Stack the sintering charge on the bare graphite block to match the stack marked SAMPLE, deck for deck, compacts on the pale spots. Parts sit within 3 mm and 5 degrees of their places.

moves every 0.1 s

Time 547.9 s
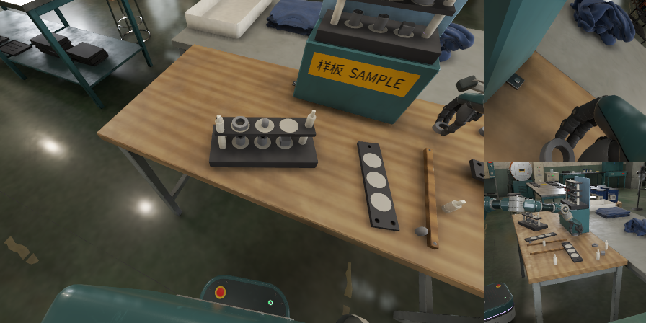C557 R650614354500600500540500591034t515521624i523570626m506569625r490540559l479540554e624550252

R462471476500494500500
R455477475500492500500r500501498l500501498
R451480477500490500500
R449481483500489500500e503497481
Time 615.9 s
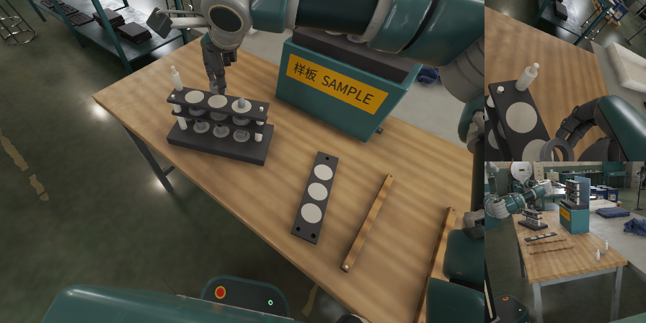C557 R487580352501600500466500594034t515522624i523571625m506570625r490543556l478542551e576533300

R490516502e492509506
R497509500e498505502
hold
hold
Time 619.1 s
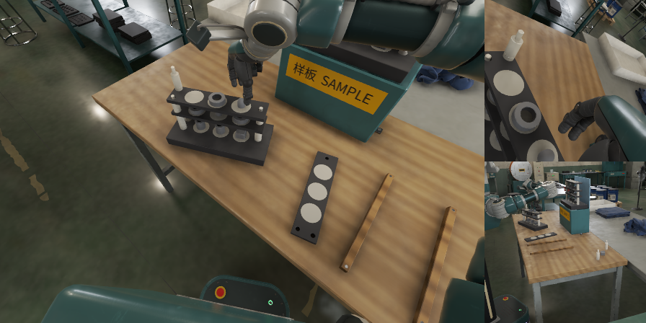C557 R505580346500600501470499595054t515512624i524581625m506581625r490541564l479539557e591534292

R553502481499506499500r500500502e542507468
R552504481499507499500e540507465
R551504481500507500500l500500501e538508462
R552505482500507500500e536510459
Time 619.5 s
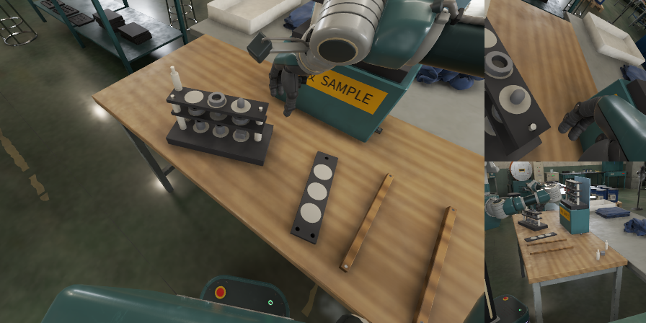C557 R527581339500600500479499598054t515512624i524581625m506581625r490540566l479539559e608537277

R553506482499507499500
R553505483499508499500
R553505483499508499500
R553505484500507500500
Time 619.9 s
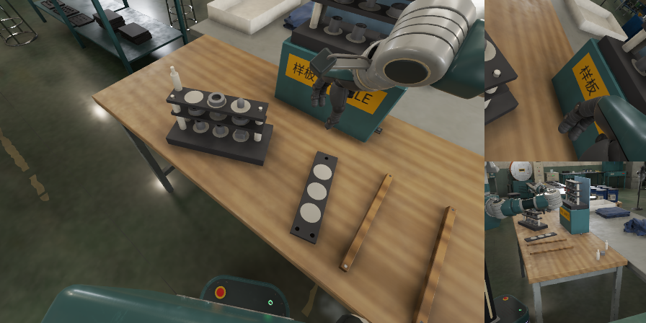C557 R550584333500600500490500599054t515512624i524581625m506581625r490541566l479539560e621542259

R553505485500507500500
R553505486500507500500
R553505486500507499500
R553505487500507499500
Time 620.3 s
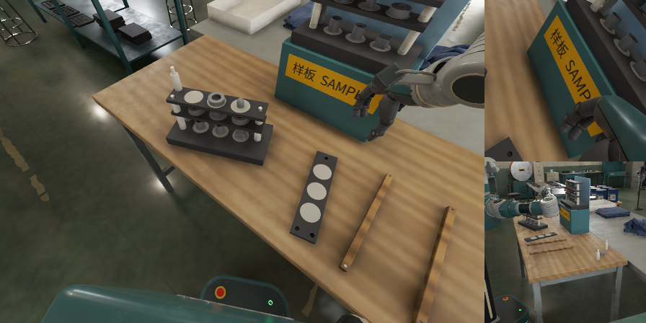C557 R573586327500600500500500600054t515512624i524581625m506581625r490541566l479539560e627549239

R554504488499507500500
R554505489499508500500
R554505490500508500500
R554505491500507499500
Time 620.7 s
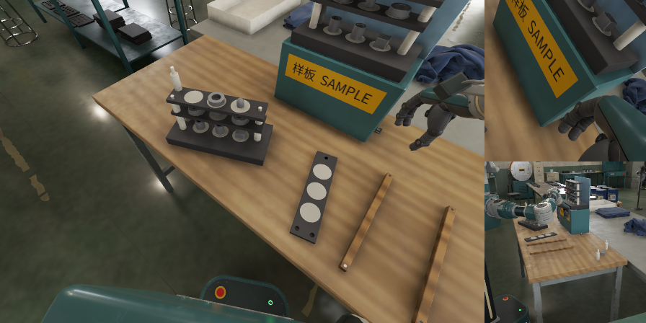C557 R596588323500600500511500599054t515512624i524581625m506581625r490541566l479539560e629554224

R555504492500507499500
R555505493500507499500
R555505494500507500500
R555505495500508500500
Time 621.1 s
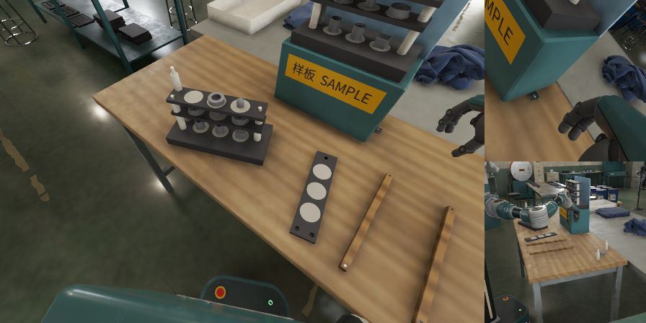C557 R620591321500600500520500598054t515512624i524581625m506581625r490541566l479539560e628556215

R555504496500508499500
R554504497500507499500
R555504497500507500500
R555504497501507499500
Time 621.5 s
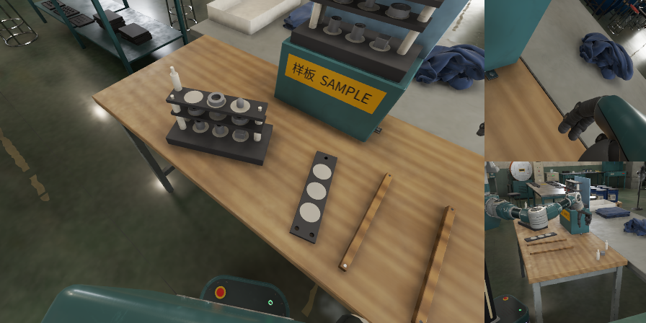C557 R644593320499600500531501595054t515512624i524581625m506581625r490541566l479539560e628556214

R555505497500507499500
R555506498500507499500
R554507498500506499500
R553508497501504499500
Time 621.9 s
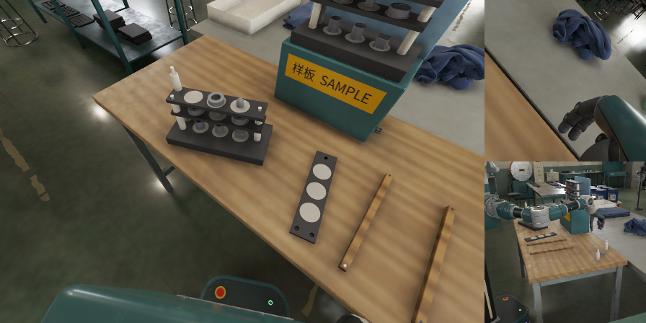C557 R667596319500600499540501592054t515512624i524581625m506581625r490541566l479539560e628556219

R549509498501503499500
R537512498
R523512499
R510508499
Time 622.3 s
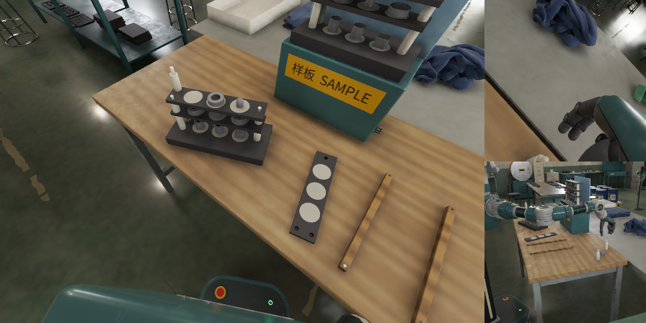C557 R684601318500600500542500591054t515512624i524581625m506581625r490541566l479539560e628556227

hold
hold
hold
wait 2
R498498499
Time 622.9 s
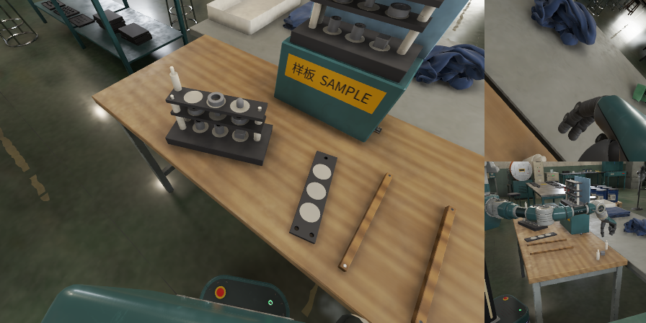C557 R685602319500600500542500591054t515512624i524581625m506581625r490541566l479539560e629557227

R498497499
hold
Re499493504
hold
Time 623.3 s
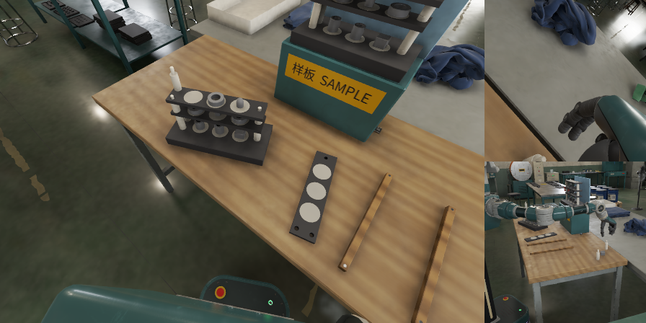C557 R685602319500600500542500591054t515512624i524581625m506581625r490541566l479539560e628556227

hold
R497511499t500506500i500494500m500495500
R496523500t500510500i500490500m500490500
R497533499500500501500t500506500i500498500m500498500
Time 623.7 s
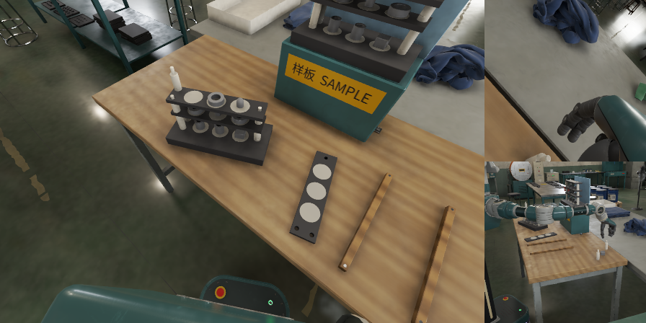C557 R685606319501600500542500591044t515517624i524576625m506576625r490541566l479539560e629556227

R498534499t499500500i500499500m500499500
R498529499t500503500i500497500m500496500
R498520499t500506499m500495499r500500499l500500499
R498510499t500501500i500499500m500499500r499500500l500501500
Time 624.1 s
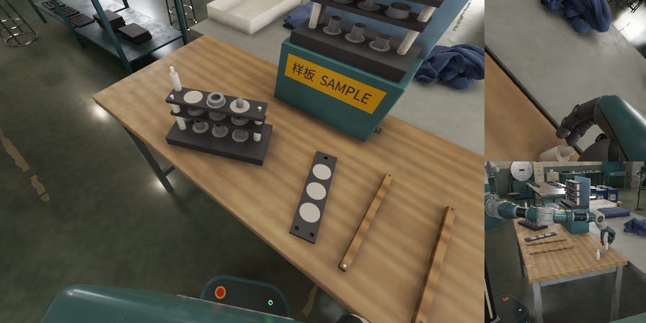C557 R684618319500600500542500591035t515522624i524572625m506572625r490541566l479539559e628558228

Rt500502500i500499500m500499500
Rt501508498i499495499m500495499r500500499l500500499
Rt500501500i500499500m500499500r501500500l501500500
Rt500499501i500499501m500499501
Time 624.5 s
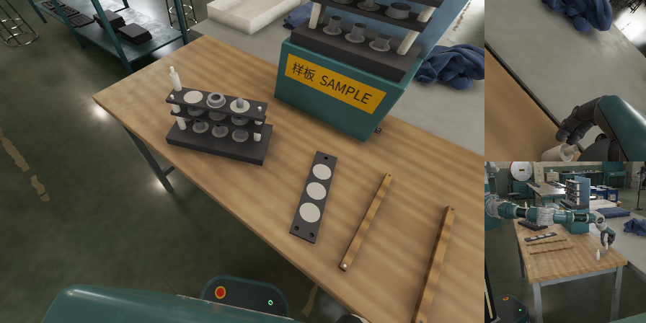C557 R684619319500600500542500591028t516527623i523569625m506569624r490541565l478539559e628558229

Rt499500501i500497500m500497501r500500501l500500501
Rt500503500i500495500
Rt500505500i500494500m500495500
R498499499t500504500i500496500m500495500
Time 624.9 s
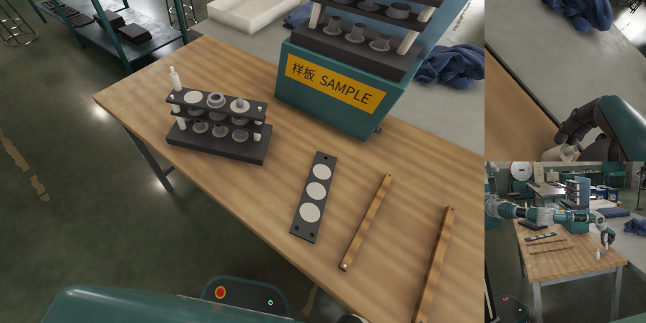C557 R684619319500600500542500591022t515528624i524565626m506565625r490540566l478539560e628558229

Rt500504500i500495500m500495500
Rt500504500i500495500m500495500
Rt500504500i500495500m500495500
Rt500499500m500499500
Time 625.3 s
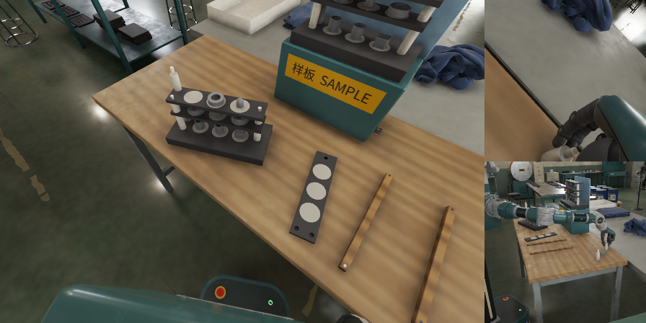C557 R684619319500600500542500591015t515531625i524560626m506561626r490540566l478539560e629558229

Rt500505499i500498499m500498499r500500499l501500499
Rt501511496i499496498m500496497r500500497l501500497
Rt501516495i499494498m500494497
R498497499t501514496i499494498r500500497l501500497
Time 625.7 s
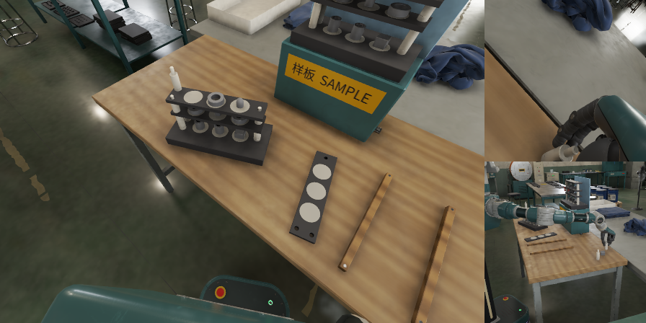C557 R684619319500600500542500591013t515533624i524560625m506560625r490540563l479539557e628558229

R496488499i499493497m500493497r500500497l500500498
R492479500r500500497l500500498
R478473500500499500500i498493498r500500497l500500498
R464472500500497500500
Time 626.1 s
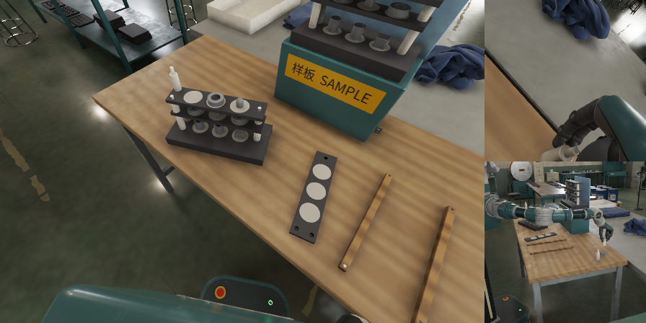C557 R678611319500600500541500591013t515533624i524559625m506560625r490540560l479539554e628557225

R452475501500495500500r500501497l500501498
R446479502500493500500
R443484502500489500500
R443486502500486500500r499501498l500501498
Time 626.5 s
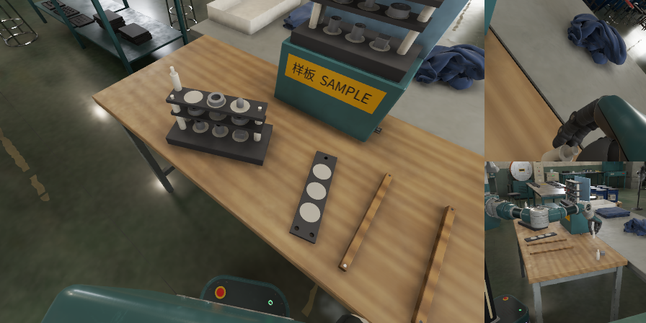C557 R657603320501600501530499595013t515532624i523559625m506560625r490541558l479540553e628557216

R443488502500485501500
R442489502500484501500
R442489502499483501500
R443489503499483501500
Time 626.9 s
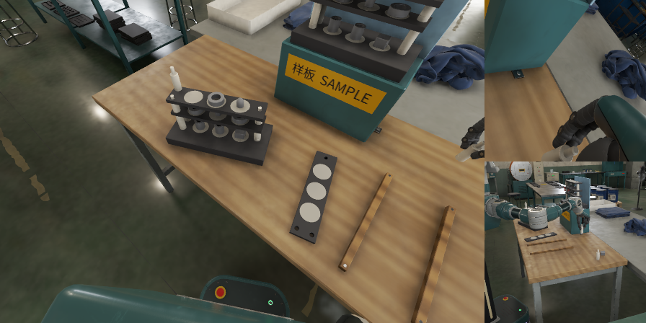C557 R633598321501600500507500600013t515532624i523559625m506560625r490542556l478541551e628557214

R443489504500483501500
R443489504500483501500
R443488504500483501500
R443489505500483501500
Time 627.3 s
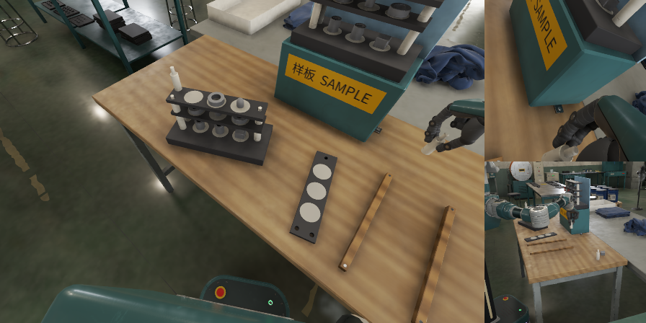C557 R610594323500600500483500599013t515532624i523559625m506560625r490542556l478541551e628556217

R443489505500483500500
R443489506500484500500
R443488506500484501500
R443489506500483501500
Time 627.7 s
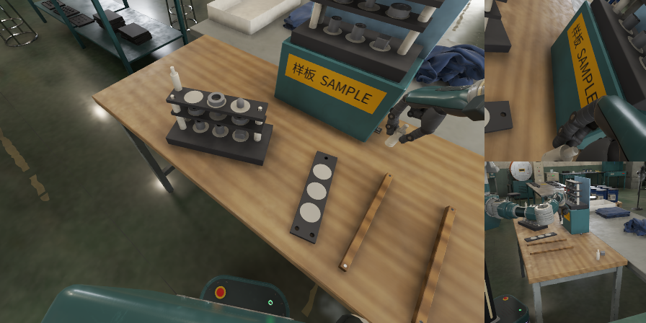C557 R587590325500600500460500592013t515533624i523559625m506560625r490542556l478541551e629555227

R444489507500483500500
R444489507500484500500
R444488508500484500500e493475534
R443489509500483500500e490471537
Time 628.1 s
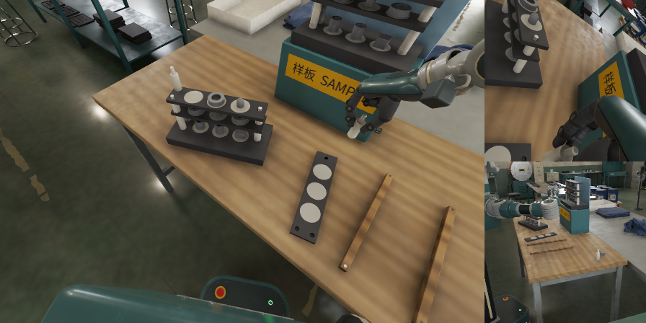C557 R564585328501600500440500580013t515532624i523559625m506560625r490542556l478541551e627551241

R444487510500483500500e488478539
R443489510500483501500e484487543
R445489511500484501500
R445489511500484500500
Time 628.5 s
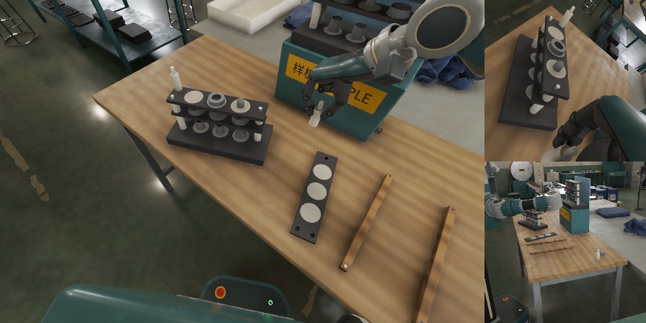C557 R540581333501600500422501563013t515532624i523559625m506560625r490542556l478541551e620543260

R445489512500484500500
R444489513501483501500e469492544
R445489514501483501500e466492542
R446489515500484500500e462493541
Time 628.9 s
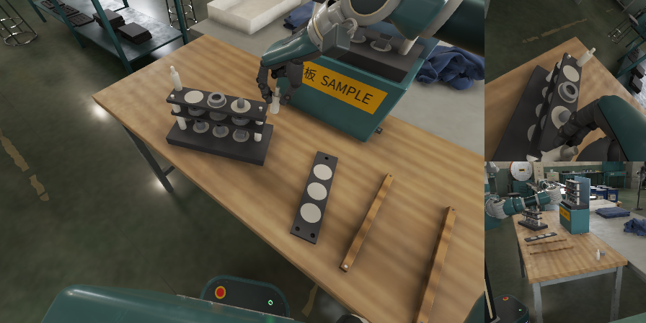C557 R518576338501600500409500542013t515532624i523559625m506560625r490542556l478541551e607539278

R446489515500484500500t502513496r500501500l500501500e458496540
R445489516500484500500e455500538
R445489516501483500500e451500535
R445489516501483501500e447500532
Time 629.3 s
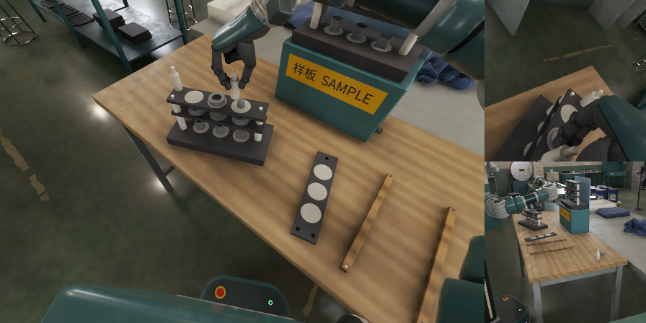C557 R495572345501600500402501519013t515532624i523559625m506560625r490543556l478542551e588538295

R446489516500484501500e444500528
R446490516500485500500e440501524
R445493516501487500500e437501520
R445497516501490500500e436502514
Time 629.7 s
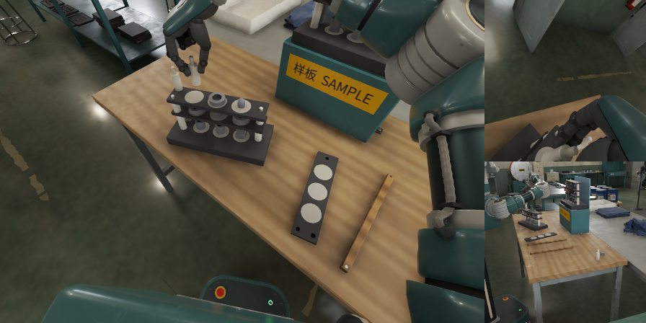C557 R473569351500600500400500499013t515532624i523559625m506560625r490543556l478542551e564538305

R448504515500493500500e435504510
R453512513500495500500e441509505
R468518509501497500500e460512503
R484520504e482513502
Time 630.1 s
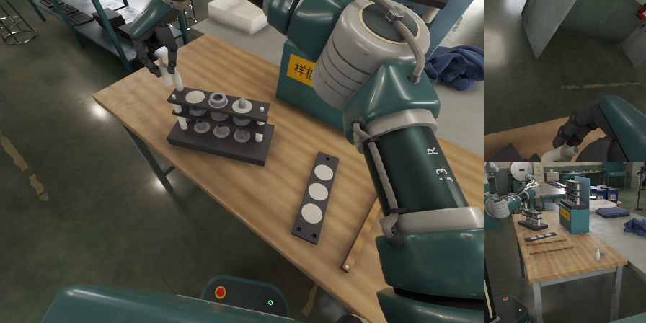C557 R457574356501600500400501492013t515532624i523559625m506560625r490543556l478542551e541540307

R496513501e496509501
Re498502501
R500499499
hold
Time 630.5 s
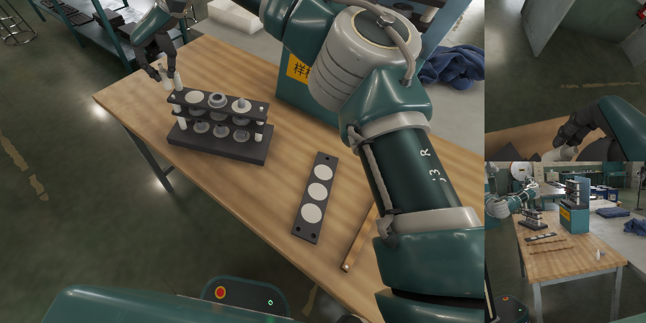C557 R456577357501600500400501492013t515532624i523559625m506560625r490543556l478542551e540542308

hold
hold
R501500499
R502501499
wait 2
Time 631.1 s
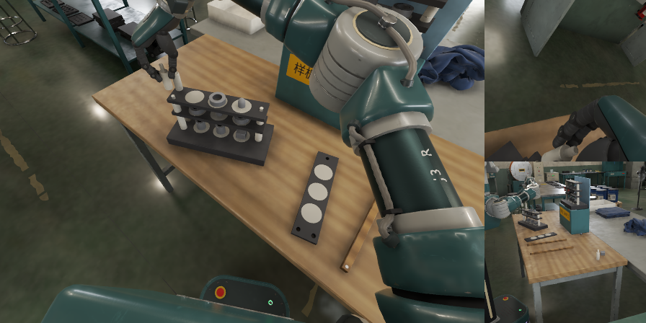C557 R456577357501600500400501492013t515532624i523559625m506560625r490543556l478542551e540542308

hold
R501506496
R503512494
R504513495
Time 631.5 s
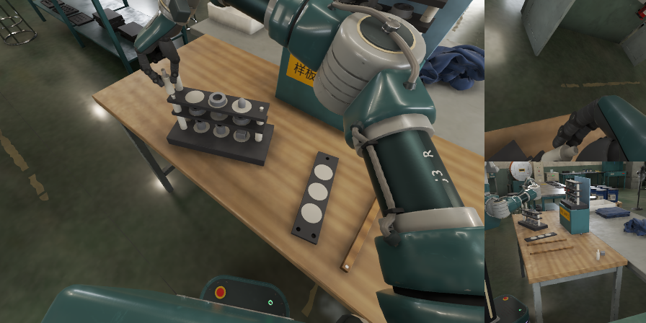C557 R457580356501600500400501492013t515532624i523559625m506560625r490543556l478542551e542544308

R502510497
R500508498
R499507498500499500500
R500505498
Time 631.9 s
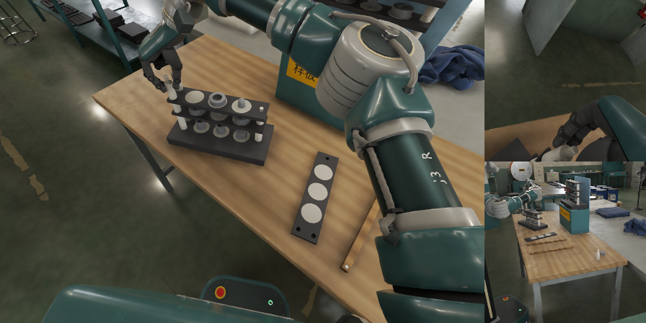C557 R457583356500600500400501492013t515532624i523559625m506560625r490543556l478542551e544546308

hold
hold
hold
R499501499t501507498i500497499m500497499
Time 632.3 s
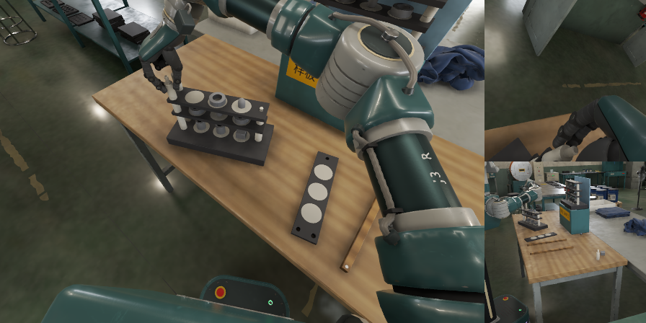C557 R457584355500600500400500492013t515532624i523559625m506560625r490543556l478542551e544546309

Rt500499500i500499500m500499500
Ri500501500m500501500
Rt500499500i500502500m500502500
R500500499t500499500i500503500m500503500
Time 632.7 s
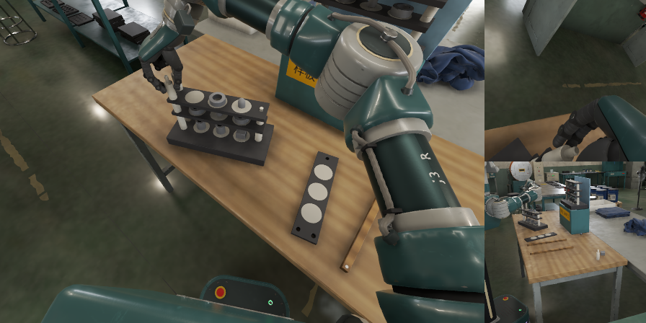C557 R457584355500600500400500492017t515530624i524561626m506562625r490543556l478542551e544546309

R500499499t500498500i500503500m500503500
Rt500492500i500509500m500509500r500500503l501498502
Rt500493500r500499504l500499503
Ri500506500m500505500r500497504l501498505
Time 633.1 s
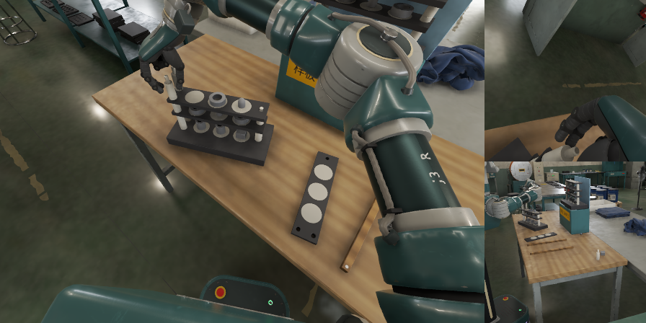C557 R457584356500600500400500492032t515523624i524569626m506570625r490542559l478541553e544546309

Rr500498505l500499504
R500497499r500499505
R500489499r500501503l500500502
R501478498r500500502
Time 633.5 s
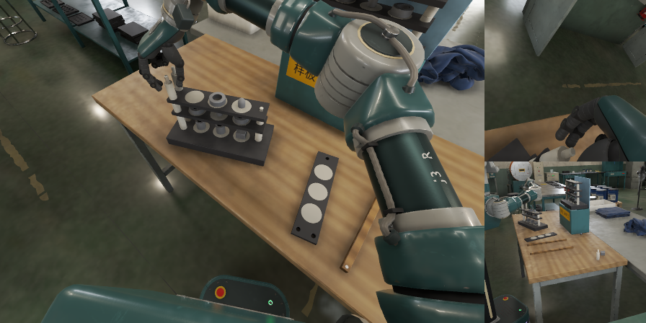C557 R457581355501600500400501491033t515523624i524571626m506571625r490540564l478540557e543545308

R506466496500501500500r500500502l501500502e502481497
R515460494e511475495
R531469488500503500500e534478494
R545484483500504500500l500499501e553489493
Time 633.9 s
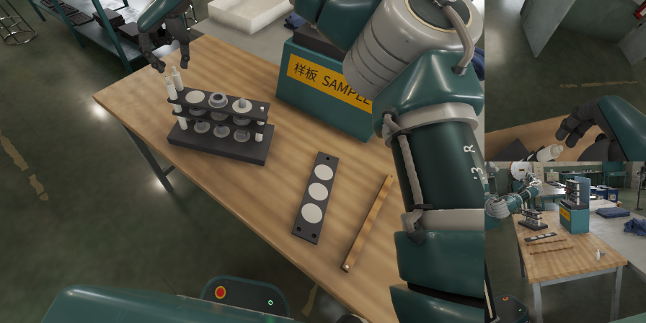C557 R464568353501600501400501493033t515523624i524571626m506571625r490540566l479540559e550536307

R554497481500506500500e563496489
R555504480499509500500e563501485
R554508480499511500500e562503480
R553508480500513500500e559503476
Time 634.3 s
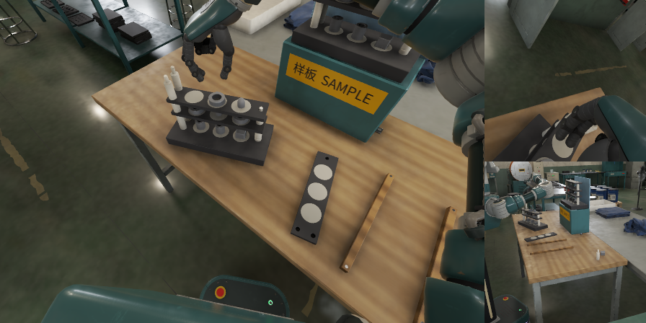C557 R489569345500600501400500508033t515523624i524571626m506571625r490540566l478539560e576535300

R552508480500514500500e556502471
R552508479499514500500e552501467
R552508480499514500500
R552507481500514499500
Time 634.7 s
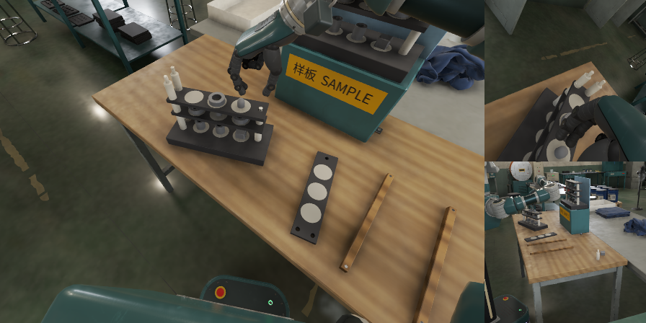C557 R511572337500600501404500528033t515523624i524571626m506571625r490540566l478539560e599536287

R552507480500514499500
R552507480499514500500e538506456
R552507480499514500500
R552507480500514499500
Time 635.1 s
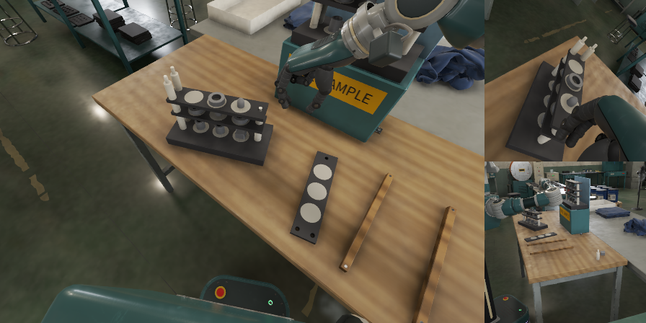C557 R534576330500600500412500547033t515523624i524571626m506571625r490540566l478539560e615539268

R552507480500514499500
R552507481499514499500
R551507481499514500500
R551507481500514500500
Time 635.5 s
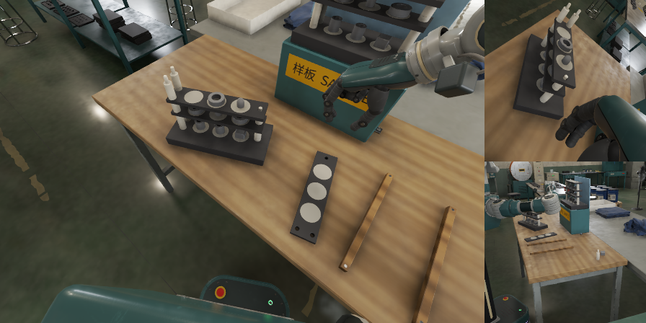C557 R556579322500600500423500564033t515523624i524571626m506571625r490540566l478539560e625546248

R552507480500514499500
R552507481500514499500
R551508481499514499500
R552508481499514500500
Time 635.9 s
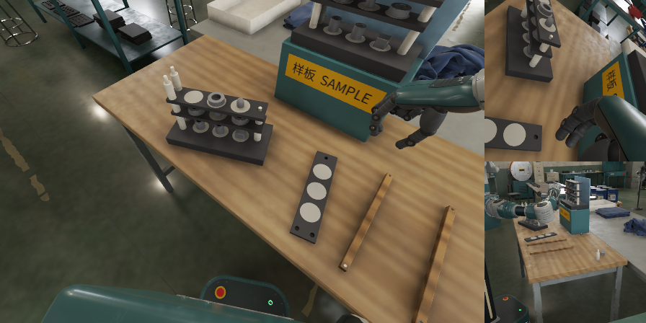C557 R579582315500600500438500579033t515523624i524571626m506571625r490540566l478539560e629552227

R552507481500514500500
R552507480500515499500
R551507480500515499500
R552507481500514499500
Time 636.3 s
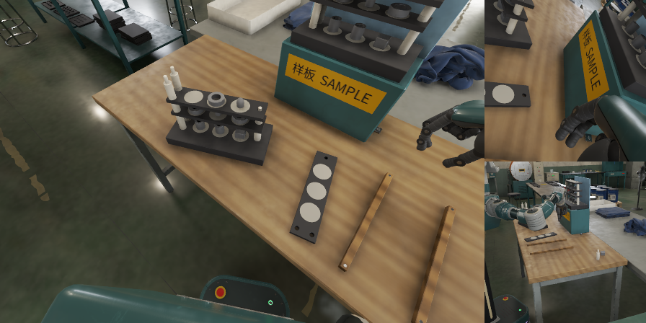C557 R601585307500600500456500590033t515523624i524571626m506571625r490540566l478539560e627557210

R552507481500514500500
R552507481500514500500
R552507481500514499500
R552507481499514499500e493515484
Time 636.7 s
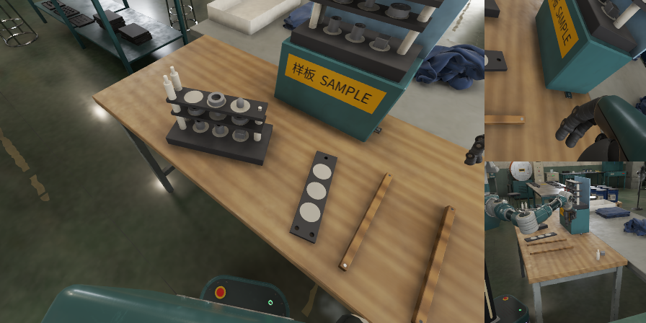C557 R624589300500600500475500597033t515523624i524571626m506571625r490540566l478539560e624559198

R552507481499514499500
R552507482500514500500
R552508481500515499500
R552506481500515499500
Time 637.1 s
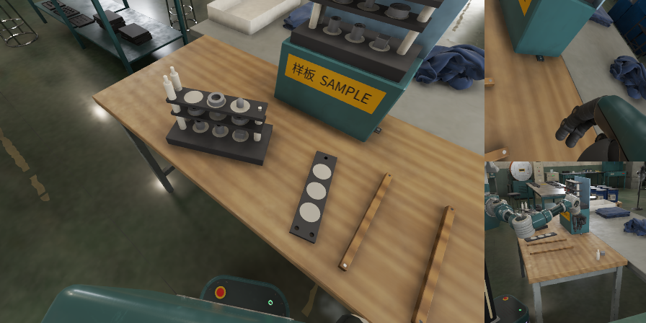C557 R646592292500600500496500600033t515523624i524571626m506571625r490540566l478539560e622563193

R552506481500513499500e499503498
R552507481500512499500e500504501
R552507482500511499500
R552507482500509499500
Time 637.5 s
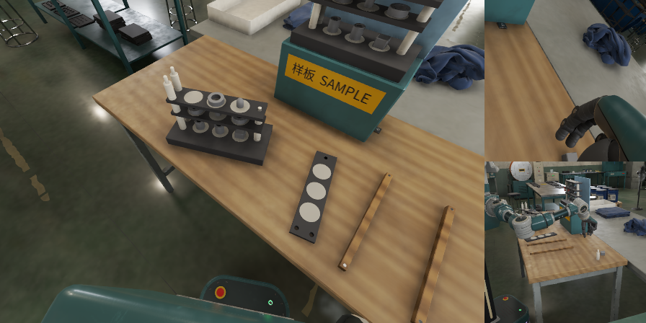C557 R669595284500600500513500599033t515523624i524571626m506571625r490540566l478539560e622564193

R550509482500506499500
R546512483500503500500
R534515488
R520516493500501499500
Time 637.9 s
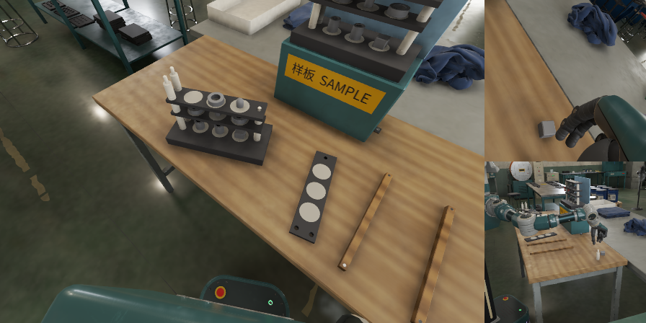C557 R686601278499600500517500598033t515523624i524571626m506571625r490540566l478539560e624562199

R507510497
hold
hold
hold
R499499499
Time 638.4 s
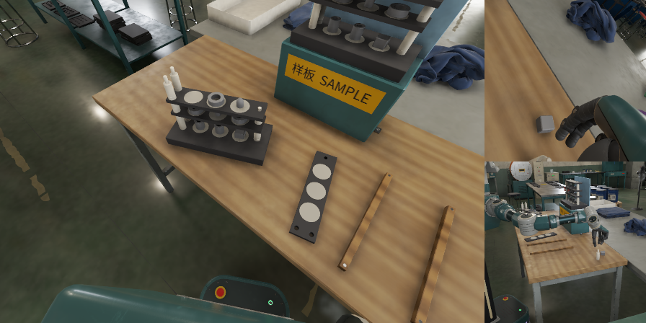C557 R688603278500600500518500598033t515523624i524571626m506571625r490540566l478539560e624561199

R500505499
R501515500
R500525500
R499531500
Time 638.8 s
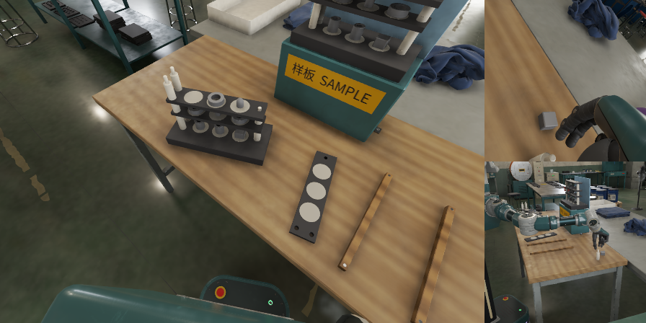C557 R688607278500600500518500598033t515523624i524571626m506571625r490540566l478539560e624561199

R499530499
R498523499
R498514499
R498506499500499500500
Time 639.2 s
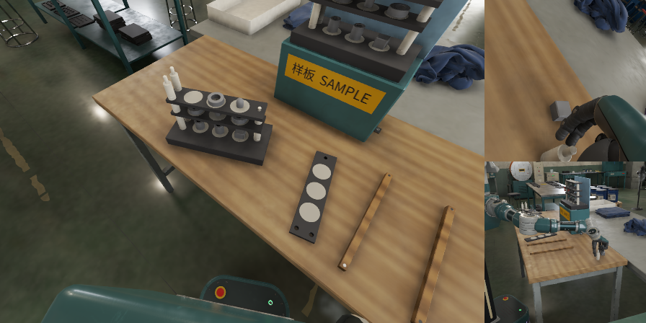C557 R688619278500600500518500598033t515523624i524571626m506571625r490540566l478539560e625562200

hold
R498499500
hold
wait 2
R497498500
